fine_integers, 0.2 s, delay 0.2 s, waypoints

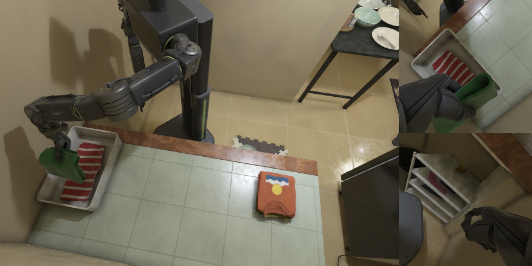R 181 -208 643, 0 0 -100, 74 67 0, 0, tips 28 66 79, 24 92 102, 4 34 54, -9 31 50, -19 31 46. L 630 193 1133, 59 62 -52, 36 37 86, 9, tips 14 -28 106, 17 -50 106, 4 -49 106, -10 -57 102, -25 -78 91. Base. Camera 395 719 1909, -29 -36 -89, -81 58 2
18108,-20752,64311,12740,28686,11,0,2794,6578,7920,2410,9239,10187,448,3367,5405,-852,3139,4970,-1875,3124,4564,62963,19319,113307,9210,22764,12883,917,1408,-2758,10573,1738,-5013,10627,370,-4858,10608,-1027,-5690,10227,-2505,-7849,9058,0,0,0

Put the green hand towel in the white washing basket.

18113,-20750,64308,12741,28686,12,0,2747,6627,7947,2405,9193,10186,456,3366,5488,-855,3146,4958,-1863,3124,4559,64579,19564,111131,9210,22748,12884,0,1454,-3582,10321,1718,-4593,10508,378,-4526,10473,-1030,-5662,10227,-2500,-7842,9081,8,-7,-3
